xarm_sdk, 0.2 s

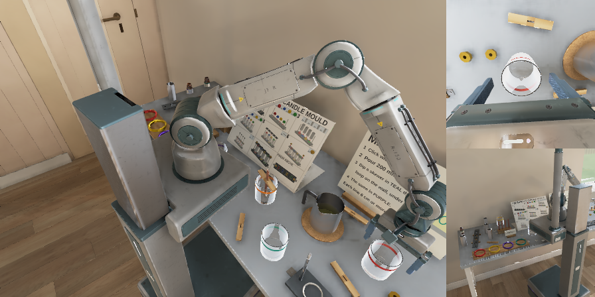R 268 -541 100, 0 0 -100, 17 98 0, 110. Base. Camera -290 -485 784, 52 55 -65, 71 -70 -2
arm.set_servo_cartesian([268.1, -541.0, 99.7, -179.7, -0.2, 170.0])
arm.set_gripper_position(850)
base.move(0.0, 0.0, 0.0)

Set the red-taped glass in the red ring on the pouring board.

arm.set_servo_cartesian([268.3, -539.2, 77.5, -179.9, -0.3, 170.0])
